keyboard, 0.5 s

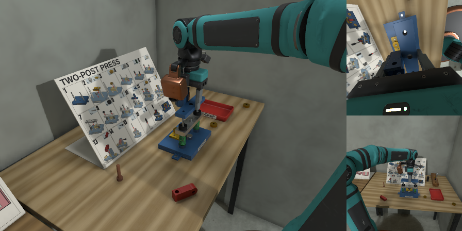R 51 374 713, 0 100 0, 87 0 -50, 64. Camera 530, 1 51 86, 100 -1 0

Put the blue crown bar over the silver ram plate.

> d1 f4 s1 x10
